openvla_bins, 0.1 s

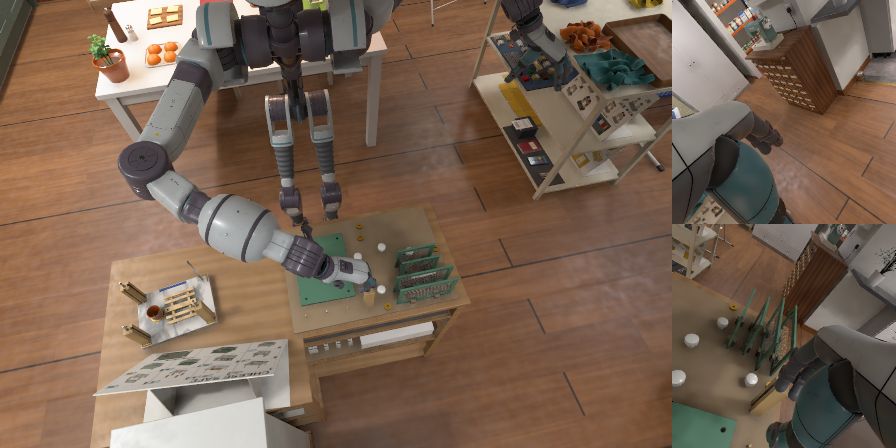R 44 173 1109, 3 52 86, 100 -1 -3, 38, tips 21 29 153, 34 87 154, 9 87 155. L 604 -436 1172, 5 51 86, -96 -21 18, 119, tips 22 14 152, 30 -130 154, 6 -130 154. Base. Camera 1210, -4 -52 -86

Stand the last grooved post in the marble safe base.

139 128 128 128 124 118 82 128 128 128 128 128 128 128 128 128 128 128 128 128 128 128 255 128 128 128 128 128 128 128 128 128 128 128 128
